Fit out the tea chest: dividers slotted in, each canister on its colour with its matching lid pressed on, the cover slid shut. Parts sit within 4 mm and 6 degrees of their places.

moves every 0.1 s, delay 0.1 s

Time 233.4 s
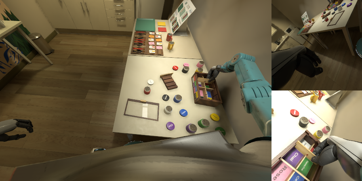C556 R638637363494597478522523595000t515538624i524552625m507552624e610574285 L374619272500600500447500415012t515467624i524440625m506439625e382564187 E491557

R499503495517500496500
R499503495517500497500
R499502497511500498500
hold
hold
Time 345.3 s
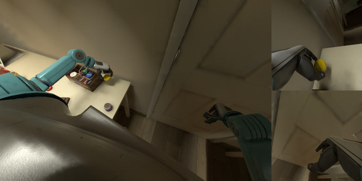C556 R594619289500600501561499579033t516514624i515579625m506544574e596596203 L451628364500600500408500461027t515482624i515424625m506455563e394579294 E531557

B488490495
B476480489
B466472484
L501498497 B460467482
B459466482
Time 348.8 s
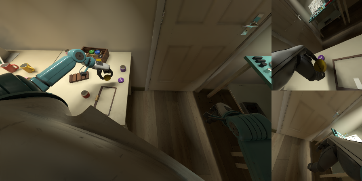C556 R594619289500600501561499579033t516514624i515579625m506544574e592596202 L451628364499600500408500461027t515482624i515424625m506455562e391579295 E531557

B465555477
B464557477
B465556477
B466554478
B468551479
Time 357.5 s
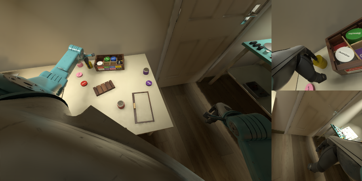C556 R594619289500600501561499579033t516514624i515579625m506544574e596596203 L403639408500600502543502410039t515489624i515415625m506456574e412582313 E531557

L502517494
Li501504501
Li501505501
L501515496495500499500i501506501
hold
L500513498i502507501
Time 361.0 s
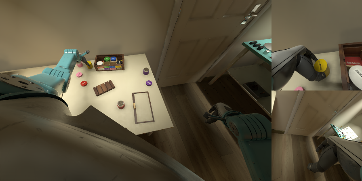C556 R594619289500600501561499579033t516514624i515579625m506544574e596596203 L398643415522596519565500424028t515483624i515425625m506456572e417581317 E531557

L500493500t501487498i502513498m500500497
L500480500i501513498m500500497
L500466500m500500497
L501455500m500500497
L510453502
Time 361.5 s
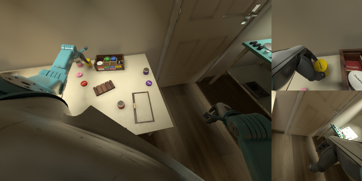C556 R594619289500600501561499579033t516514624i515579625m506544574e596596203 L398630415522596520565501424027t515483624i515425625m506456568e412580314 E531557

L524460505500499499500m500500497
L538473508
L548487510500498499500t500487498m500500497
L552496510501498499500
L553500510501498498500e525505511
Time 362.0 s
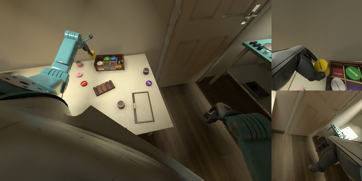C556 R594619289500600501562499579033t516514624i515579625m506544574e596596203 L418618419523595521567500426027t515483624i515425625m507456564e418581317 E531557

L553500510501498498500
L552500510501498499500
L553500510501498499500
L553500510501498499500
L553500510501498499500
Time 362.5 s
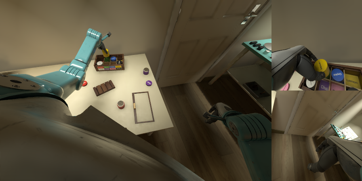C556 R594619289500600501562499579033t516514624i515579625m506544574e596596203 L445618424524594523570500429027t515483624i515425625m507456563e435582324 E531557

L552500510501498499500
L544504509501498499500
L531511506
L517512503
L506507501
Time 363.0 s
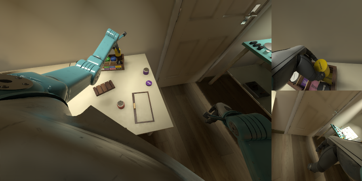C556 R594619289500600501562499579033t516514624i515579625m506544574e596596203 L465621427524594525572500430027t515483624i515425625m507456563e449579328 E531557

L501501500
hold
hold
L499510500499499501500
L498520499497499501500
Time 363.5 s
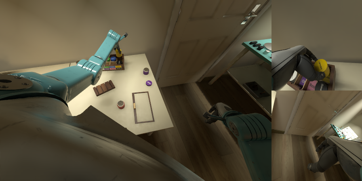C556 R594619289500600501561499579033t516514624i515579625m506544574e596596203 L465623427524594525572500431027t515483624i515425625m507456563e450579328 E531557

L500524500
L501523501
L502524501
L501525501
L500523500
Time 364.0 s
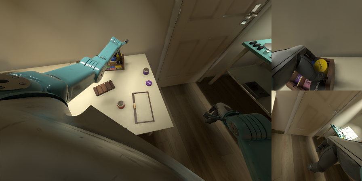C556 R594619289500600501561499579033t516514624i515579625m506544574e596596203 L465636428524595523572498431027t515483624i515425625m507456563e454576329 E531557

L500517500
L500509499
hold
hold
hold
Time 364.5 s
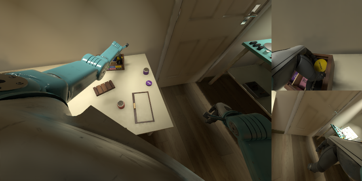C556 R594619289500600501561499579033t516514624i515579625m506544574e596596203 L465640428524594523572499431027t515483624i515425625m507456563e456575330 E531557

Lt500494499i501506499
Lt500499500i500500501
Lt500501500i500499500
Lt500501500i500498500
L499503500t500502500i500498500
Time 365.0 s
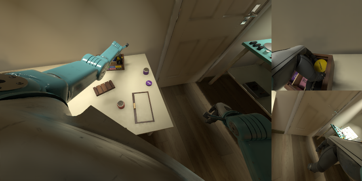C556 R594619289500600501561499579033t516514624i515579625m506544574e596596203 L465640428523594523572499431030t515485624i515424625m507456563e456575330 E531557

Li500497500
hold
Lt500501500i500495500
hold
Li500494500
Lt500502500
Li499493500
hold
Li499492501
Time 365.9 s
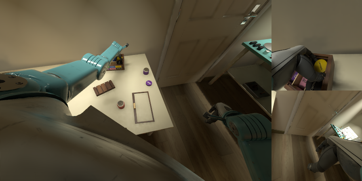C556 R594619289500600501561499579033t516514624i515579625m506544574e596596203 L465640428524594523572499431030t515485624i515424625m507456563e456574331 E531557

L498496498t501503500
L495483495i500491501
L494473493i500494500
L502473489499503501500t500499500i501497500m500500501
L513480485498507502500i501503500m500501505
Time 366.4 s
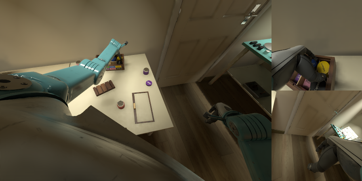C556 R594619289500600501561499579033t516514624i515579625m506544574e596596203 L464633425523594523572499431037t515488624i514416626m507456563e450582326 E531557

L525490479497513503500i501505500m500500506e490515488
L532497473497517504500m500500506e491516486
L536500470497518504500t500499500m500500506
L538500469497519504500m500500505
L538500469497519504500
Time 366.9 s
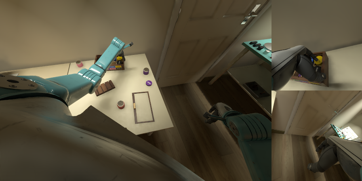C556 R594619289500600501561499579033t516514624i515579625m506544574e596596203 L478629412522597513552500415033t515486624i515420626m507457572e447589319 E531557

L537500469497519505500
L537500469497518505500
L537500469498518505500
L537500469499518505500
L537500469499519505500e504504496
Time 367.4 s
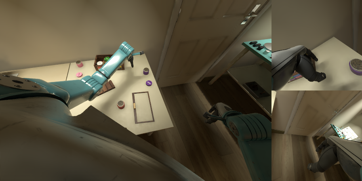C556 R594619289500600501561499579033t516514624i515579625m506544574e596596203 L497629395515599503521500402032t515486624i515420626m507456574e448594314 E531557

L538500469499519505500e505502497
L537501469499518505500
L538500469499518504500
L537501469500518505500
L537505469501518505500
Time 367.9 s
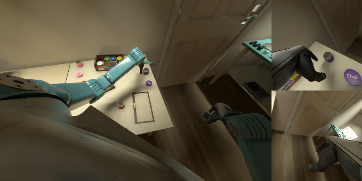C556 R594619289500600501561499579033t516514624i515579625m506544574e596596203 L516629379506600499488500401032t515486624i515420626m507456574e453595312 E531557

L534512471501517504500
L524522479500512503500
L513527489500507502500
L505518496
hold
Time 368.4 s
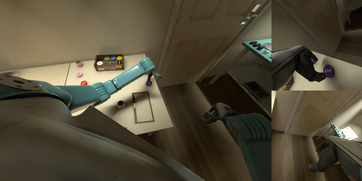C556 R594619289500600501562499579033t516514624i515579625m506544574e596596203 L529638368499600500467500406032t515486624i515420626m507456574e457597308 E531557

L500500500
hold
Lt500501500i500499500
L499505500t500506500i500494500
L499512500
L500520500
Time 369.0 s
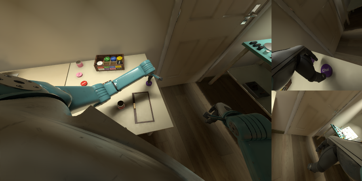C556 R594619289500600501561499579033t516514624i515579625m506544574e596596203 L529641368500600500467500406039t515490625i515416626m507456574e457598308 E531557

L500526500
L500525500
L499519499
L499511499
L500505500
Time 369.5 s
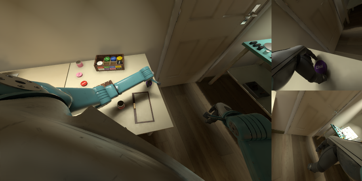C556 R594619289500600501561499579033t516514624i515579625m506544574e596596203 L529651367500600500467500406041t515491624i515415626m507456574e458599306 E531557

hold
L500501500
hold
Lt500496500i500503500
Lt500494500i500504500
hold
Lt500496500i500505500
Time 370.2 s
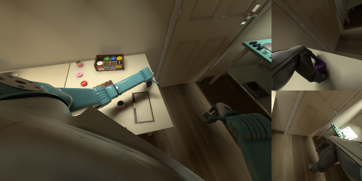C556 R594619289500600501561499579033t516514624i515579625m506544574e596596203 L529651368500600500467500406036t515488624i515416625m507456574e458599306 E531557

Lt500497500i500505500
Lt500497500i500505500
Lt500497500i500505500
Lt500496500i500505500
Lt500496500i500505500
Lt500500499i500501500
Lt500493499i501508499m500500499
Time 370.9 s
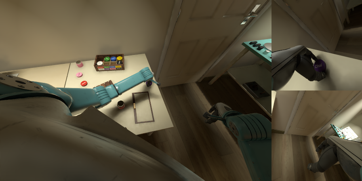C556 R594619289500600501561499579033t516514624i515579625m506544574e596596203 L529651368500600500467500406030t515483624i515422626m507456574e458599306 E531557

Lt501487498i502514498m500500497
L500498500t501483497i502518497
L500486500m500500497
L500470502500501499500t502482497i502518497m500500497e494495509
L499456506500502499500m500500497e493491515
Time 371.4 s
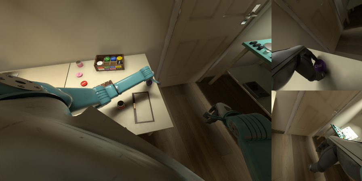C556 R594619289500600501561499579033t516514624i515579625m506544574e596596203 L528645368500600500466500406027t515482624i515424625m507456570e457598307 E531557

L498452513500504500500m500500497
L496459528500507500500m500500497
L494472543500511500500
L492486552500513500500m500500497
L492496552500513500500
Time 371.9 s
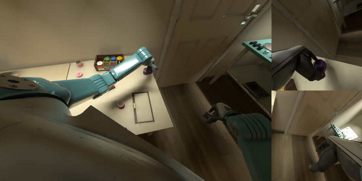C556 R594619289500600501561499579033t516514624i515579625m506544574e596596203 L526628384500600500453500412027t515482624i516424626m507456566e457589319 E531557

L494507541500510500500
L497513528500507500500m500499498
L499510513
L500504504
hold
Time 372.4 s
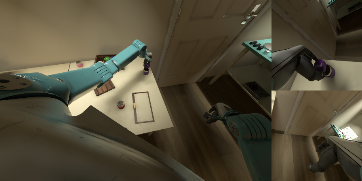C556 R594619289500600501561499579033t516514624i515579625m506544574e596596203 L525631397500600500443500418027t515482624i516424626m507455563e461581325 E531557

hold
hold
L500502500
L500508499501501500500
L500516499
L499520499501501501500
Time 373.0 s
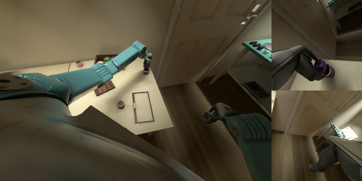C556 R594619289500600501561499579033t516514624i515579625m506544574e596596203 L525633397500600500443501418027t515482624i516424626m507455563e461582324 E531557

L500520500
L500517499501500500500
L500513500
L499508500
L500502500
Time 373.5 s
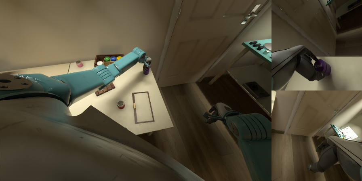C556 R594619289500600501561499579033t516514624i515579625m506544574e596596203 L525642397500600502442501418027t515482624i516424626m507455563e463583323 E531557

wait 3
Lt501491499i500509499
Lt499500500i500501500
Lt500501500i500499500
Lt500501500i500498500
Lt500502500i500498500
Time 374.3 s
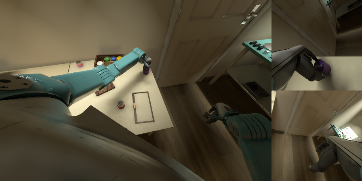C556 R594619289500600501561499579033t516514624i515579625m506544574e596596203 L524642397500600502443501418031t515484624i515421626m507455563e463583323 E531557

Lt500503500i500498500
Lt500506500i500495500m500501504
Li500496500m500502507
Lt500503500i500498500m500501509
hold
L501494500m500499504
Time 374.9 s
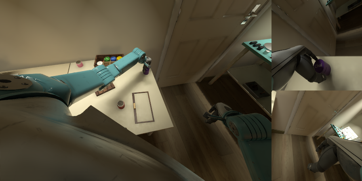C556 R594619289500600501561499579033t516514624i515579625m506544574e596596203 L524642397500600502443501418038t515489624i515417626m507457571e463583323 E531557

L500484500m500500503
L497482496
L492491488499500500500
L489501483
L488506483
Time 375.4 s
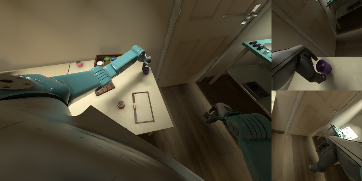C556 R594619289500600501561499579033t516514624i515579625m506544574e596596203 L522637393500600501443501418038t515490624i515417626m507457574e456586321 E531557

L491508487499500499500
L496508494
L499507498
L498510497
L497513496
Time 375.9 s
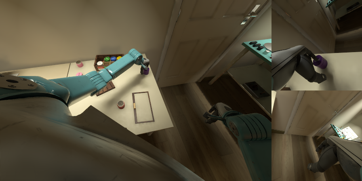C556 R594619289500600501561499579033t516514624i515579625m506544574e596596203 L520639390502600502443502418038t515490624i515417625m507457574e452589319 E531557

L496516495
L496517495
hold
Li501504500
hold
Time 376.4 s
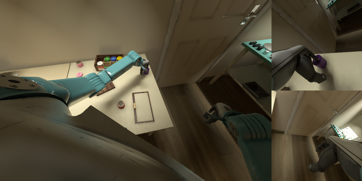C556 R594619289500600501561499579033t516514624i515579625m506544574e596596203 L520640389504600504443505418039t515490624i514414625m507457574e451591318 E531557

L497515497496500504500i502505500
Li502506501
hold
L498512498i501507501
L504497508
L511483517i501507501
L513484518i501505500
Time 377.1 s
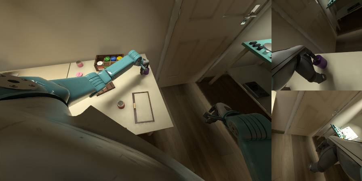C556 R594619289500600501561499579033t516514624i515579625m506544574e596596203 L520639391501600502443502418037t515490624i516419625m507457574e455587321 E531557

L510495512i500498500
L506505509i499496500
L505507509
L503510505
L502511501
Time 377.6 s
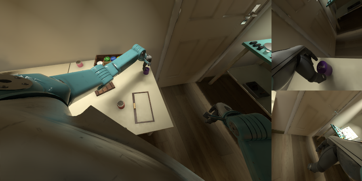C556 R594619289500600501561499579033t516514624i515579625m506544574e596596203 L525638397500600500443500418037t515489624i515418626m507457574e463583323 E531557

L500511500
L499511500
L500507500
hold
hold
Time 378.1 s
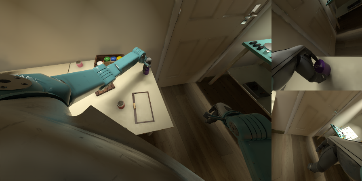C556 R594619289500600501561499579033t516514624i515579625m506544574e596596203 L525642397500600500443500418037t515489624i515418626m507457574e464583323 E531557

hold
Lt500495500i500504500
hold
Lt500495500i500504500
Lt500496500i500505500
Lt500496500i500506500
Lt500501500i500503500
Lt501496499i501505499m500500499
Lt501491499i501509498m500500497
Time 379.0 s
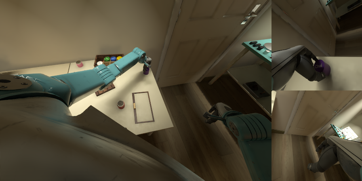C556 R594619289500600501561499579033t516514624i515579625m506544574e596596203 L525642397500600500443500418030t515485625i515424626m507457574e464583323 E531557

Lt501486498i501512498
Lm500500497
L500493500t501486498i501512498m500500497
L499480500m500500497
L495465500i502513498m500500497
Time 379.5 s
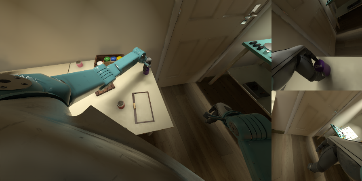C556 R594619289500600501561499579033t516514624i515579625m506544574e596596203 L525640397500600500443500418028t515483624i515425625m507457570e463583323 E531557

L488454501
L478453501m500500497
L466459501e464495507
L455471501m500500497
L448483501
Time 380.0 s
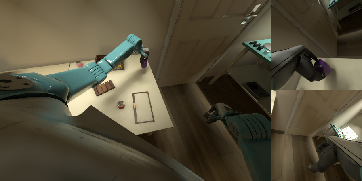C556 R594619289500600501561499579033t516514624i515579625m506544574e596596203 L514619397500600501443501418028t515483624i516425626m507457566e447581326 E531557

L445492502
L444497502m500499498
L443499502
L443500501
L444500501
